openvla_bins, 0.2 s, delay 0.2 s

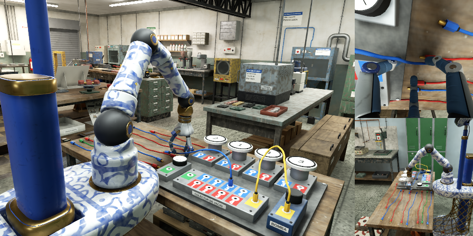R 23 156 1194, -6 95 31, -50 -30 81, 54, tips 0 -37 146, 31 18 146, -28 16 147. Base. Camera 1363, 3 -96 -26

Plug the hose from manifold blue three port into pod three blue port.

127 128 129 128 128 128 95 128 129 128 128 128 128 128 128 128 128 128 128
